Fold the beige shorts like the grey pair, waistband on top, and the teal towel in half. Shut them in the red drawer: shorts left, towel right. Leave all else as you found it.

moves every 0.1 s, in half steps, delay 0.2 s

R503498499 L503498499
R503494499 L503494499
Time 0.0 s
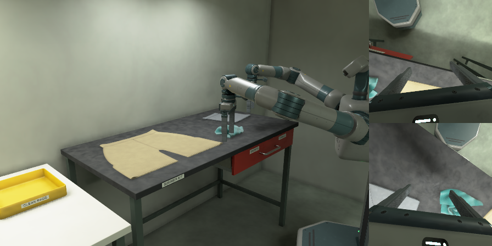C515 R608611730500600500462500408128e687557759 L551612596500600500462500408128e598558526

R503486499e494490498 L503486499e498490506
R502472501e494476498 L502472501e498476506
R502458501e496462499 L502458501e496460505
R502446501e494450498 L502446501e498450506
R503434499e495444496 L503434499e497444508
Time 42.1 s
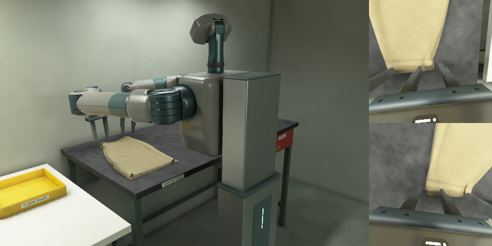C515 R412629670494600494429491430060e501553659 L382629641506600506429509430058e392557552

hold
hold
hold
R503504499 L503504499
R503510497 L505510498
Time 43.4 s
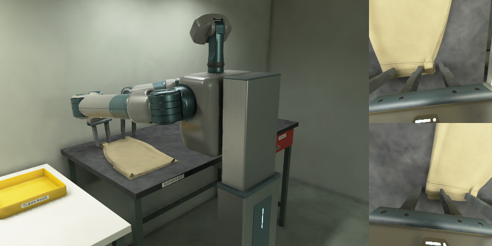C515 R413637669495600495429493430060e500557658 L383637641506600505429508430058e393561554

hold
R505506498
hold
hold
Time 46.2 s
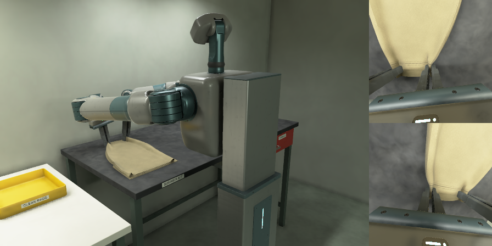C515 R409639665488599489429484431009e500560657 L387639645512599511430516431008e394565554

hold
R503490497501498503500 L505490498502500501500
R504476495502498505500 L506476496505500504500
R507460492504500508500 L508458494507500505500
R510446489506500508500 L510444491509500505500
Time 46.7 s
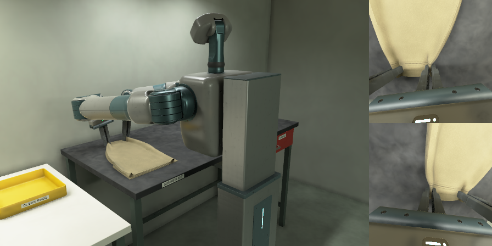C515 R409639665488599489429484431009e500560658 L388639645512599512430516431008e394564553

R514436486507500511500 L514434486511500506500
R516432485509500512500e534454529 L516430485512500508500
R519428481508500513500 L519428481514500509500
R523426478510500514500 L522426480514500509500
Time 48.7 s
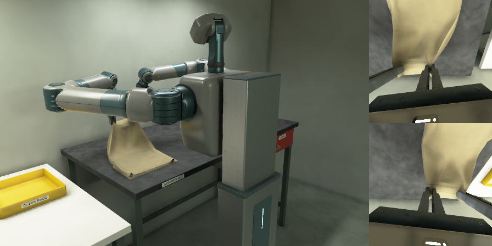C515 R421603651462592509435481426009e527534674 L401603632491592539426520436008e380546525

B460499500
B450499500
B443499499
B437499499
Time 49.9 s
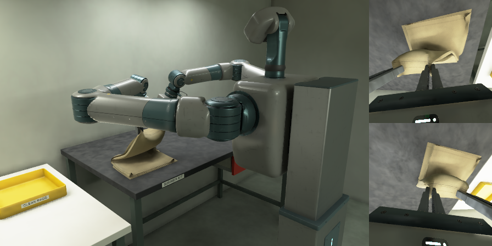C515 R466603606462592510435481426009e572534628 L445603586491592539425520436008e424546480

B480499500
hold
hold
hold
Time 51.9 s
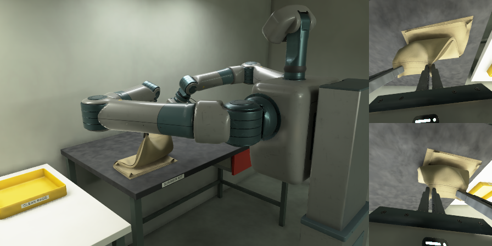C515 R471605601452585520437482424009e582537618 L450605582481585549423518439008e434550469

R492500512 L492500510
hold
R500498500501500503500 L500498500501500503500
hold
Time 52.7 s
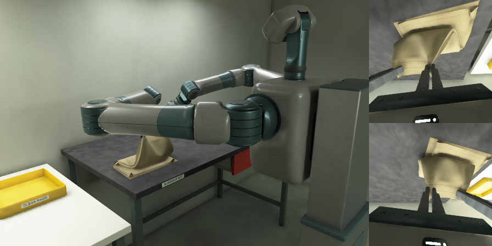C515 R467606605445579526439483423009e583540619 L446606586475579555422517440008e434553468

R493468508504500501500 L493468508503500503500
R486450514505500504500e493486495 L486452514e503474510
R483442519505500504500e494474494 L483442519504500506500
R476436525504500506500e492472493 L476436525506500506500
R473432529506500506500e491468490 L473432529506500506500
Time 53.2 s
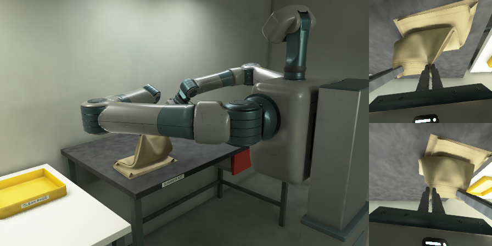C515 R466603606444579527439483423009e582538619 L445603587474579556422517440008e434551469

R467430533506500506500 L467428533506500506500
R463424538506500506500 L463426538
R459424545506500506500 L459424545507500505500
R453428549 L453428549505500504500
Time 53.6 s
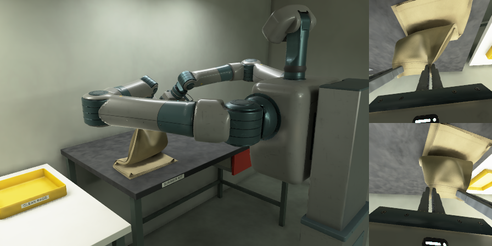C515 R461592611442576530439484422009e581532617 L440592592471576559421516441008e434545471

R449450554505500504500 L449450554505500504500
R444476554503500503500 L446474557503500503500e518492545
R446502557 L444502556
R448520556 L447520553
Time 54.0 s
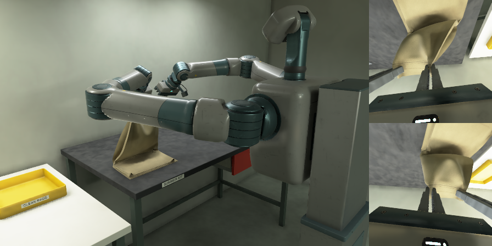C515 R454580619440574531440484422009e578528615 L433580600470574560421516441008e436541476

R455530550 L453532547
R462536540 L461536539501500503500
R470538532 L470536532
R477536524 L477536524
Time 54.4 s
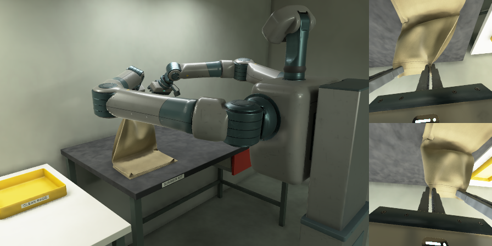C515 R444583628440573532440485422009e571532612 L423583609470573561421516441008e439542483

R486524514 L488524515
L496512505
R502500501
L503498497
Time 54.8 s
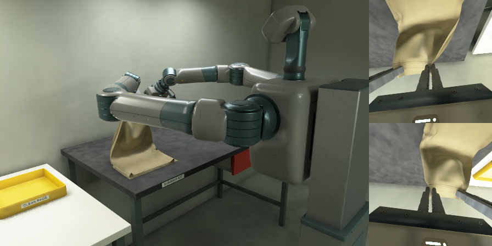C515 R440589633440573532440485422009e566537610 L419589614469573561420515441008e441546487

hold
hold
hold
R516494485 L515494486
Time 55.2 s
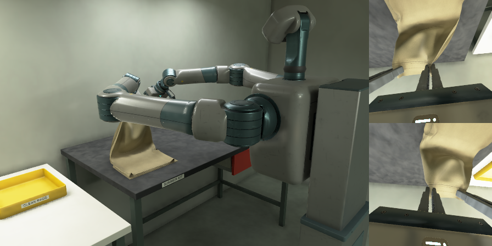C515 R439589633439573532440485422009e566537610 L418590614469573561420515441008e441547487

R530492470 L530490470e490492480
R545488457501500503500 L543488456502500501500
R552490449 L553488447
R559496442501498503500 L559496442501500503500
R562506439502498501500 L562504439501500503500
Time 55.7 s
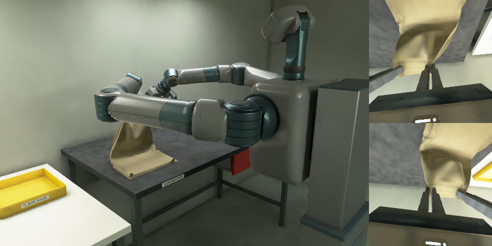C515 R443589630439572533440485422009e570536612 L422589611469572561420515441008e439546484

R565522436 L565522438
R566540434502500501500 L566540434502500501500e483524453
R566556434 L565556436e485530459
R563564436 L563564437502502501500
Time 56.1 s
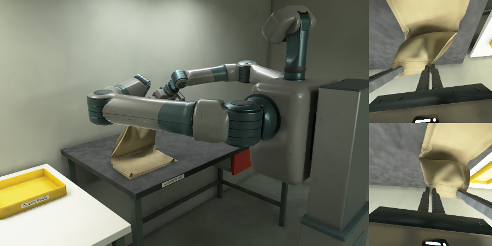C515 R452589620438571533440485421009e577535616 L431589601468571562420515441008e436547475

R559566442 L559566442
R553564447 L556566446
R549562452500500500500 L547562451500500500500
R543560456 L543558456
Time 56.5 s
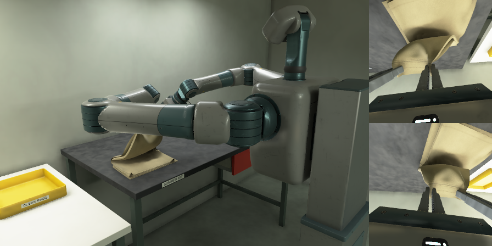C515 R462599610438570534440485421009e583539619 L441599591468570563420515442008e434552468

R537554462e503532503 L536552464e500530489
R530546470 L530546470
R520528480 L520530480
L512514490
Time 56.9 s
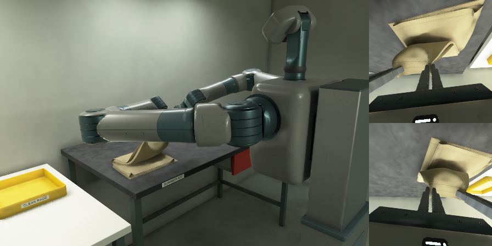C515 R470610603438570534440485421009e585546620 L449610583467570563420515442008e433559464

hold
hold
hold
R512508490 L512508490
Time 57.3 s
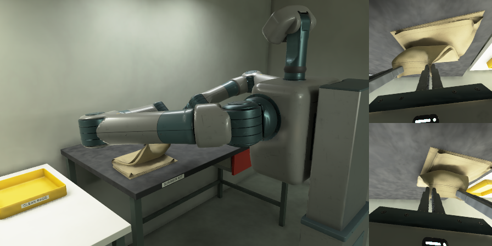C515 R472614600438570534440485421009e585547620 L451614581468570563420515442008e433561463

R523520478501500503500 L523520478
R533536467 L534536465501500503500
R539546461503500503500 L540546459
R542554460 L543554458503500503500
R540556459503500503500 L541556462503500503500
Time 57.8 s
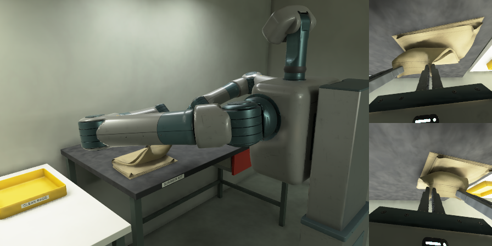C515 R474616598437570534440485421009e585550621 L453617578467570563420515442008e433563462

R536554464 L536554466e506542489
R530548470 L529546472e505534491
R519530481 L519530481e504522495
Le503512499
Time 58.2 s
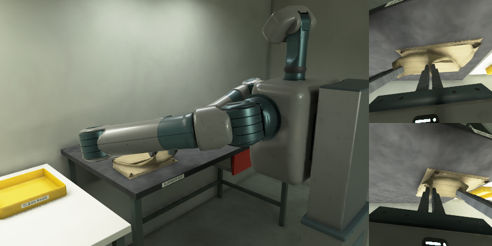C515 R480625592436569535440485421009e586558621 L459625573466569564420515442008e434571460

hold
hold
L503498499
hold
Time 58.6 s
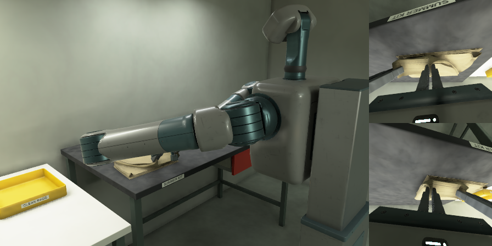C515 R483630589436568536440485421009e586561620 L462630570466568565420515442008e434574459

hold
R504498501502500501510 L499498497502500501507
R504498506502500501521 L495496496502500501522
R506498508 L493496495
R504496508 L492496497
hold
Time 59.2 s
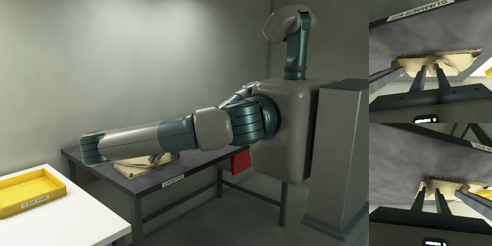C515 R483630590436568536440486421030e586562620 L461630569466568565420515442030e434574459

hold
R502498501
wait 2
R518494492498500499508 L508494484498500499507
R534490482497500497516 L518488468496500499516
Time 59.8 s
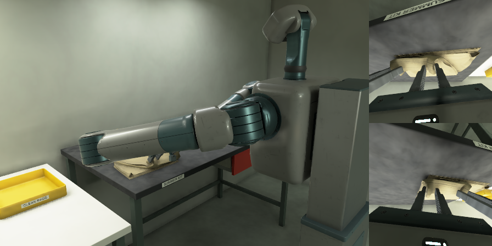C515 R483630591436568536440486421030e587561621 L460630569466568565420515442030e434574458

R547480474496500494500 L526480452493500495500
R556472469493500491503 L531472443492498493503e492472482
R561460465488502485500 L537462439485498488500
R562450463486504480500 L539450438479496486500
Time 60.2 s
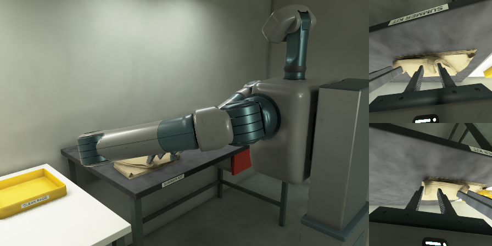C515 R486629589437569535440485421046e589560622 L462629567466569564420515442046e433573456

R552440474482504474500 L531440449474496482500
R542436490481504470500 L518436462471496481500
R530432504479504469500 L504434476467496480500
R525432513477504469500 L500432483467496480500
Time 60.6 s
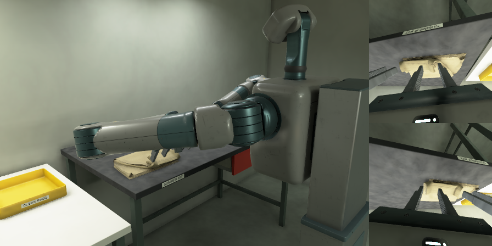C515 R497621583445577531438486423049e591552623 L468621556471577556422515439049e432565454

R524432517477504469500e516424497 L498432487468498478500e501426522
R524434517478502471500e516436497 L500434489469498478500e505432521
R524440517480502472500e510446495 L499438491473498482500
R524444517483502475500 L499444491474498482500
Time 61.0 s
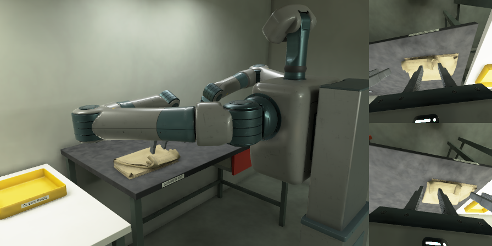C515 R501611585460589521434488426049e594539623 L468611552479589540425512435049e431553457

R522452516485502478500 L498452493478498486500
R519460513487502483500 L500460494481498487500
R512474508491502488500 L501472496
R508484503
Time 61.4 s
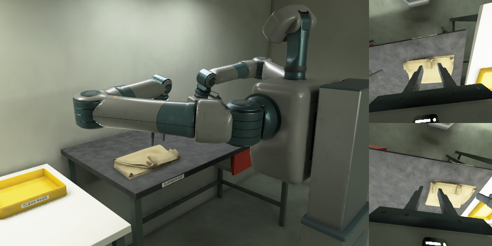C515 R505601588474596512431490428049e596530622 L467601551489596526427510433049e432544460

hold
hold
hold
hold
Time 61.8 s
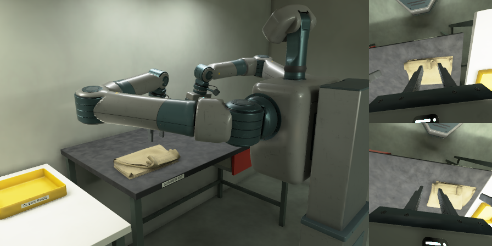C515 R506598589479597508430491429049e596529622 L467598551492597521427509432049e432541462

hold
R509498510499500497500 L500504519496500499509
R518496521499500496500 L497508539494500500519
R528494535498500493500 L495516562490498499500
R535492544498500493500 L492522576490498499514
R541490551497500490500 L491528584488498498500
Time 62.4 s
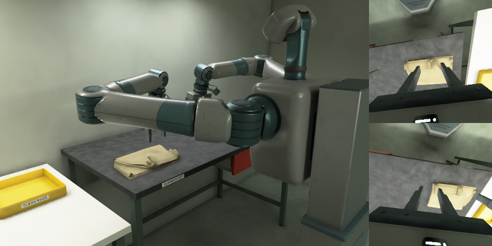C515 R507598590480598508430492429049e597529622 L467599553492598520427508432068e433542465

R544490556498502489500 L487536589487498500514
R547490559498502489500 L486542593485500499500
R548492562498502489500e536498506 L483550596486500497507
R549494564498500489500 L481558600487500495500
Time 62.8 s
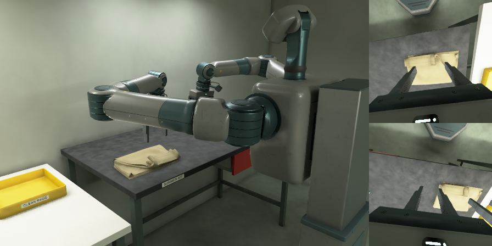C515 R513597598485599507430494429049e603529624 L465603566494599512428504430096e438543479

R549494564498500487500 L480564599489500494505
R547496564498500489500 L480572584490500492500
R544496560495500490500 L483576564492500493500e556542580
R542498555494500492500 L491580537e539544550
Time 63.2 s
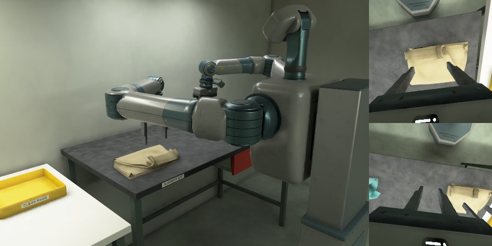C515 R521596609492600505429498430049e610529625 L462613583497600504428500430108e447548497

R538498550494500492500 L496580518e523544525
R531496543494502492500 L499574504e512546513
R526498535 L499568497e509542510
R517498523497500497500 L499546497
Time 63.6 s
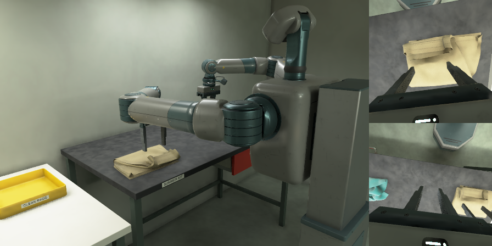C515 R528596619497600502429499430049e615530625 L460626592500600499428500430108e454555507

hold
hold
hold
hold
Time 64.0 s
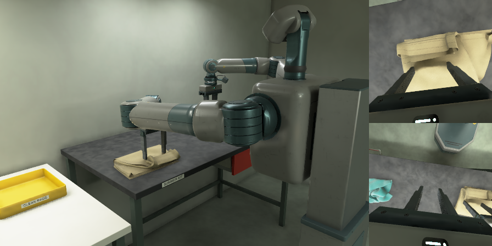C515 R532596625500600500429499430049e617531626 L460635592500600500428500430108e454560507

hold
L501498496
hold
R498498495
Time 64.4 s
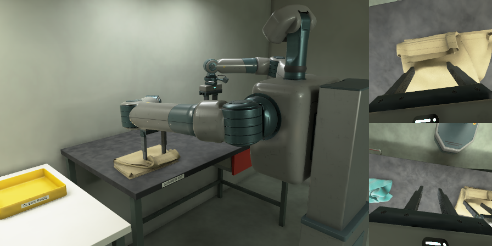C515 R532596624500600500429499430049e617531626 L460635592500600500428500430108e454560507

hold
hold
hold
hold
L508498490
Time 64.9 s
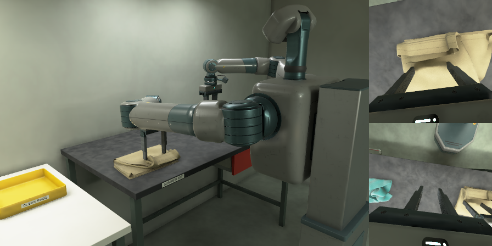C515 R531596624500600500429499430049e617531626 L460635592500600500428500430108e454560507

L515498482
L522498474
L525496471
L531492467
L532488465
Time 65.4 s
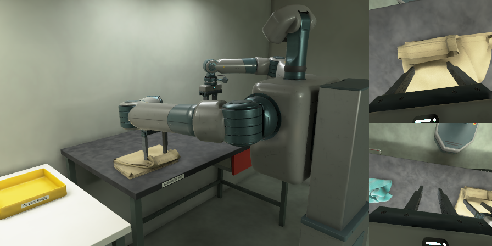C515 R531596624500600500429499430049e617531626 L462635590500600500428500430108e453560505

L535482462
L538478460
L538478458e485488478
L541482457e486488480
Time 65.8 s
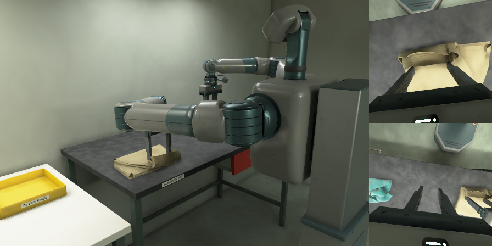C515 R531596624500600500429499430049e617531626 L467634585499600500428500430108e450560501

L541488455
L541494455
R499496497 L540500459
L536508460
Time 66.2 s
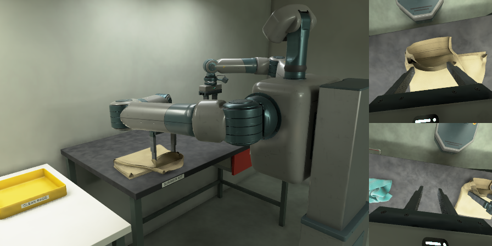C515 R531596624500600500429499430049e617531626 L473631578499600500428500430108e447558497

L532512463
L531512467
L527510471
L524510475
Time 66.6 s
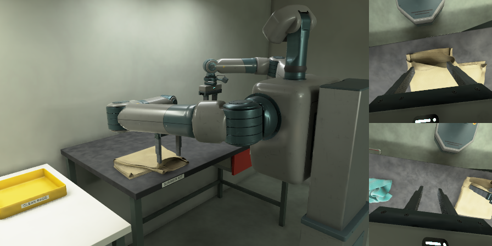C515 R531596624500600500429499430049e617531626 L480632572499600500428500430108e445559494

L515506482
hold
hold
hold
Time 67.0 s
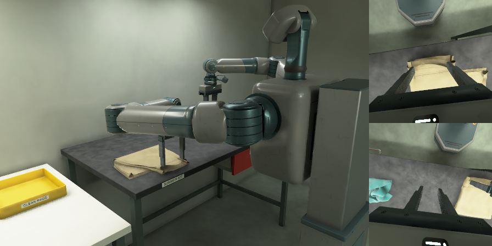C515 R531596624500600500429499430049e617531626 L484633568500600500428500430108e444560493

hold
hold
L499498496
hold
L498498495
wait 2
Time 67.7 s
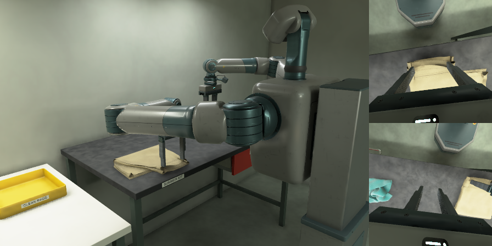C515 R531596624500600500429499430049e617531626 L484634568500600500428500430108e444560492

hold
L501474496500500500496
L500448494500500500491
L500416489e495452496
L496398482500500500497e491438490
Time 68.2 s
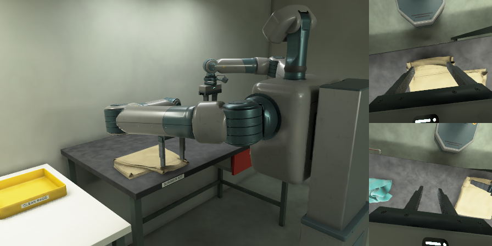C515 R531596624500600500429499430049e617531626 L483633567500600500428500430105e444560492

L490384475
L484380467500500500496
L476380462
L471388456
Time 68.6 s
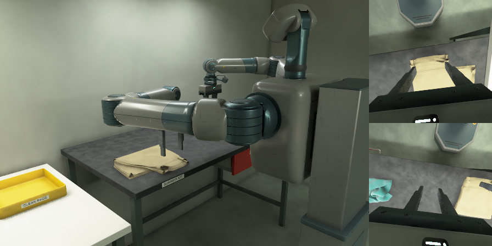C515 R531596624500600500429499430049e617531626 L483618565500600500428500430096e443551490

L469404455
L470420460
L480448472
L489474483498500499497
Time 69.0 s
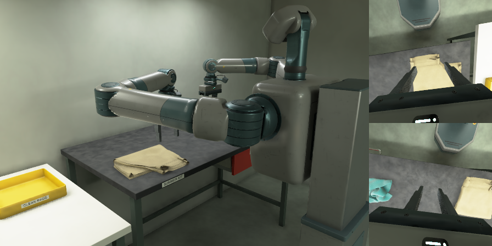C515 R531596624500600500429499430049e617531626 L478599559500600500428500430092e440541483

L498490493498500499497
hold
L501498498
hold
